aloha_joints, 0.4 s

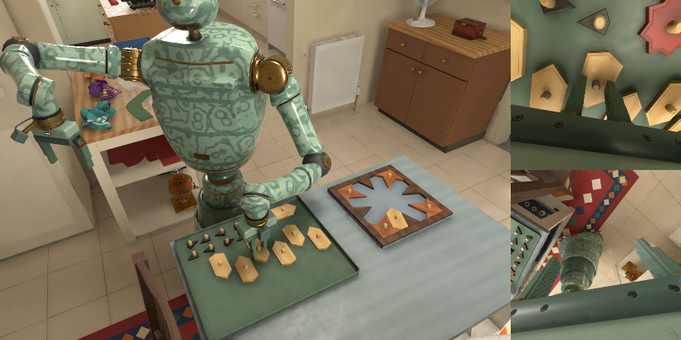R joints 125 51 -111 110 -105 104 -158, 424 -249 1120, 0 0 -100, 0 -100 0, 110. L joints 17 32 -24 111 86 -134 129, 373 262 830, 0 -1 -100, -73 68 0, 27. Torso joints 357. Base. Camera 998 463 1670, -74 -23 -63, -26 96 -5
[0.303, 0.564, -0.413, 1.932, 1.499, -2.341, 2.250, 0.24, 2.183, 0.893, -1.944, 1.920, -1.834, 1.819, -2.757, 1.00, 0.357, 0.000, 0.000, 0.000]

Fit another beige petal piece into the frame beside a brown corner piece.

[0.303, 0.567, -0.414, 1.936, 1.505, -2.345, 2.256, 0.00, 2.183, 0.893, -1.944, 1.920, -1.834, 1.819, -2.757, 1.00, 0.357, 0.000, 0.000, 0.000]
